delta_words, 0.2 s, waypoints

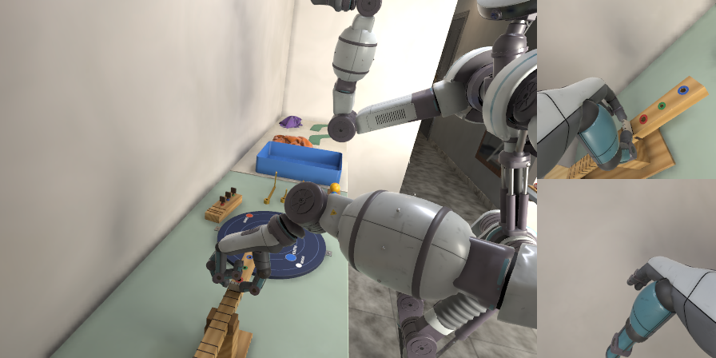R 69 -166 1183, -89 6 -44, -45 -5 89, 119, tips 21 -14 152, 30 130 154, 6 130 155. L -28 487 502, -13 97 -22, 98 9 -19, 10, tips 25 -36 133, 26 -78 135, 9 -56 78. Base. Camera 624, 4 41 91, 100 -10 0

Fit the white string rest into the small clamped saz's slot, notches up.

R right 0t500500500i500500500m500500500 L down 3 close 10t500495498i501505498m500500500 B500500500
